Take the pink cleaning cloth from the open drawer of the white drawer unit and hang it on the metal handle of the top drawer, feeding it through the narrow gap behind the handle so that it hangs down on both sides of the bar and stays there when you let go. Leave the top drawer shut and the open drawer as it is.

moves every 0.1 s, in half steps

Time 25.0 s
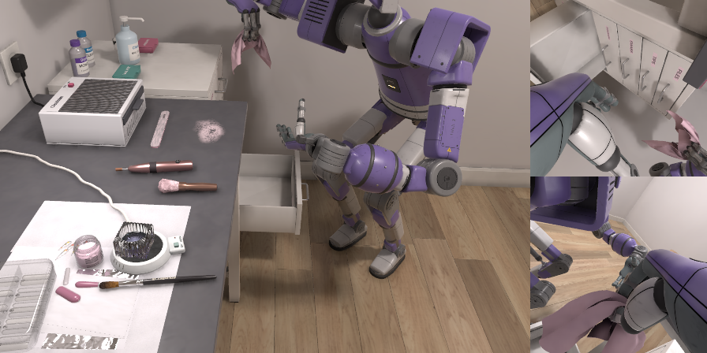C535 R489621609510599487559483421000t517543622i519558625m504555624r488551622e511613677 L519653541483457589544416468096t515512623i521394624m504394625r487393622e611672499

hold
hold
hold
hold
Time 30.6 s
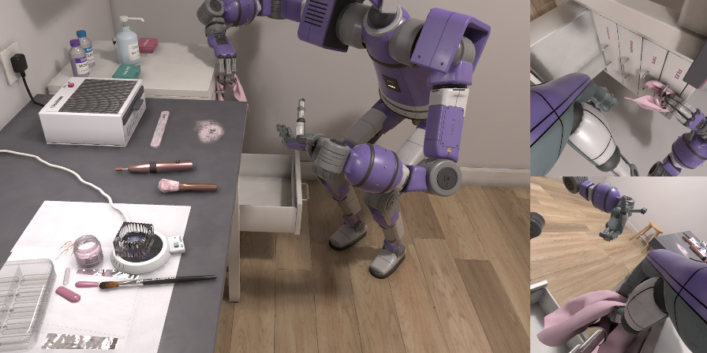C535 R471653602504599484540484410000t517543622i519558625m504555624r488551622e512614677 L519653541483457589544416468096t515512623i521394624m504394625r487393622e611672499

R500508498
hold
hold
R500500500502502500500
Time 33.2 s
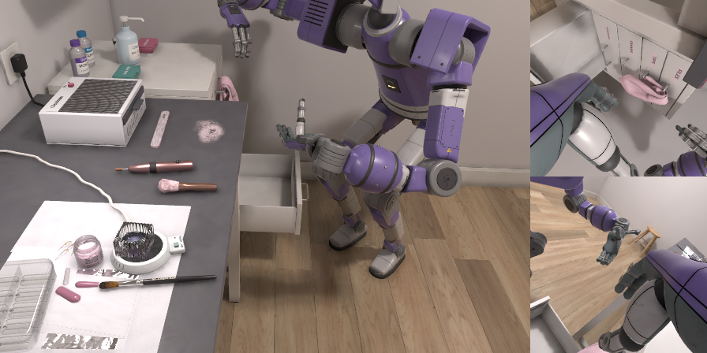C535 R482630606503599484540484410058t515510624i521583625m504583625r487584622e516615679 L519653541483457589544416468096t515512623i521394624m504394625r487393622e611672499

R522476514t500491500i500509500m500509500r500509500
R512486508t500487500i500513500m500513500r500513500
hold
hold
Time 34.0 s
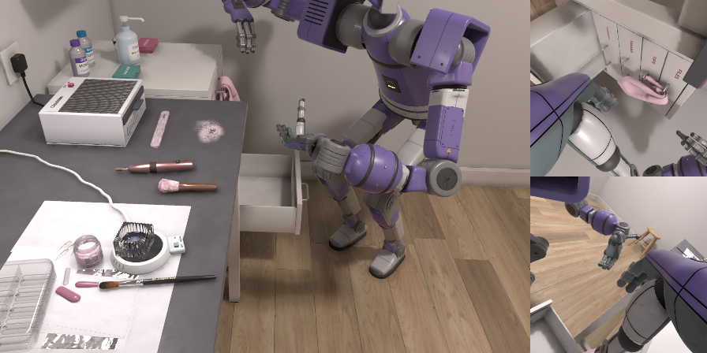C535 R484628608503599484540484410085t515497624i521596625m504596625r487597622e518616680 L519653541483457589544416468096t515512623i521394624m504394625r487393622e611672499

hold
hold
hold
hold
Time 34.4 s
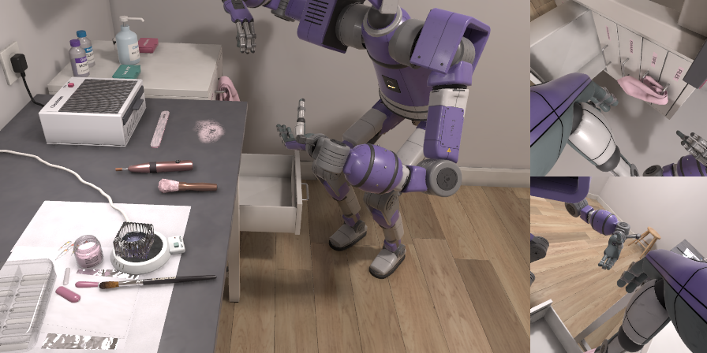C535 R484628608503599484540484410085t515497624i521596625m504596625r487597622e518616680 L519653541483457589544416468096t515512623i521394624m504394625r487393622e611672499

hold
hold
hold
hold
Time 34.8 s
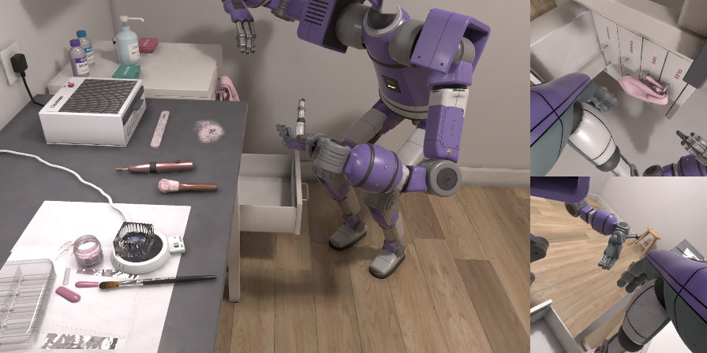C535 R484628608503599484540484410085t515497624i521596625m504596625r487597622e518616680 L519653541483457589544416468096t515512623i521394624m504394625r487393622e611672499

hold
hold
hold
hold
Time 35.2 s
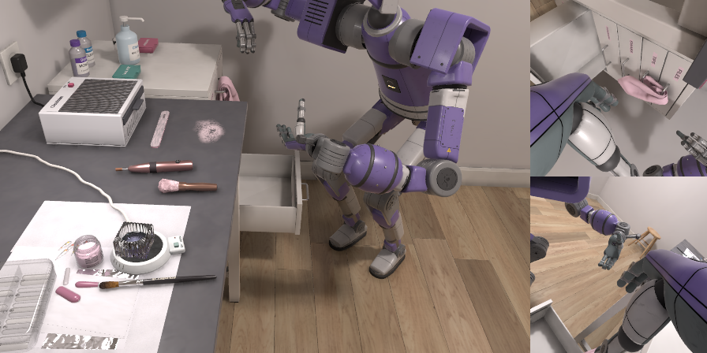C535 R484628608503599484540484410085t515497624i521596625m504596625r487597622e518616680 L519653541483457589544416468096t515512623i521394624m504394625r487393622e611672499

done
